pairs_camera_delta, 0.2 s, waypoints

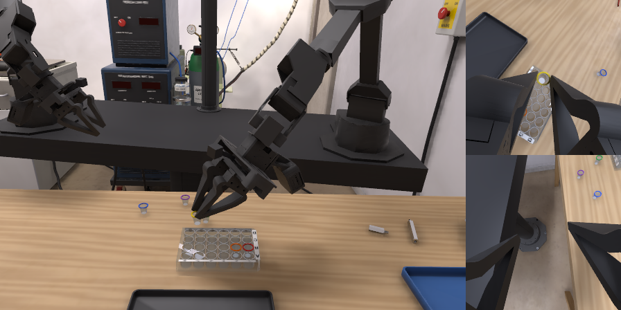R -297 -60 719, 61 70 37, 17 34 -92, 66. L -46 82 497, -62 78 9, -35 -38 85, 18. Camera 364, 3 -92 -40

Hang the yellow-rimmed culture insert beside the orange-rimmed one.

R: position x=+0 y=+0 z=+0 rotation rx=+0.0 ry=+0.0 rz=+0.1 | L: position x=+25 y=+11 z=+7 rotation rx=+0.0 ry=-1.0 rz=-0.6 grip=-2
